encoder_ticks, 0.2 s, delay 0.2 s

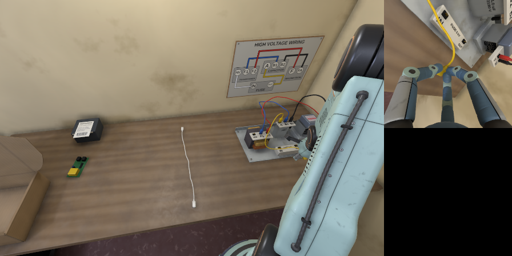R joints 69 32 122 -21 -7 54, 156 -514 106, 12 -49 -86, -22 -86 46, 4, tips 0 -20 145, 3 2 146, -6 2 147. Torso joints 289. Base. Head -33 45. Camera 39 165 742, 59 -39 -71, -55 -83 0
2837,2411,3433,1813,1971,2667,4,0,-20,145,3,2,146,-6,2,147,289,0,0,2048,1667,2562

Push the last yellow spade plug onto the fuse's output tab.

2878,2438,3452,1697,1766,2848,33,0,5,130,-29,-17,112,30,-17,112,289,0,0,2048,1668,2562
